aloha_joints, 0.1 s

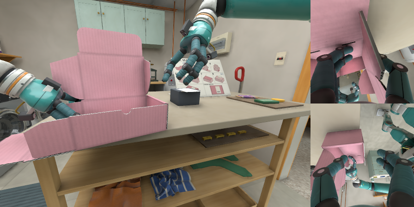R joints 90 69 -51 99 -61 83 41, 476 -136 146, -14 53 -83, -98 -18 5, 70, tips 0 -44 145, 12 43 147, -12 43 146. L joints 75 71 -61 107 -85 33 48, 551 100 32, 35 -70 -63, 93 19 31, 46, tips 0 33 145, 12 -29 145, -12 -31 147. Torso joints 428. Base. Head -13 15. Camera 191 -21 152, 95 -21 -25, -22 -98 0
[1.306, 1.233, -1.069, 1.873, -1.480, 0.568, 0.834, 0.37, 0.000, 0.033, 0.145, 0.012, -0.029, 0.145, -0.012, -0.031, 0.147, 1.563, 1.211, -0.885, 1.720, -1.060, 1.443, 0.720, 0.55, 0.000, -0.044, 0.145, 0.012, 0.043, 0.147, -0.012, 0.043, 0.146, 0.428, 0.000, 0.000, 0.000, -0.219, 0.253]

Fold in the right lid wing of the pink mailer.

[1.291, 1.223, -1.093, 1.860, -1.510, 0.568, 0.827, 0.51, 0.000, 0.033, 0.146, 0.012, -0.065, 0.146, -0.012, -0.032, 0.147, 1.695, 1.090, -0.982, 1.783, -1.198, 1.480, 0.929, 0.56, 0.000, -0.044, 0.146, 0.012, 0.043, 0.146, -0.012, 0.043, 0.147, 0.426, 0.000, 0.000, 0.000, -0.219, 0.253]
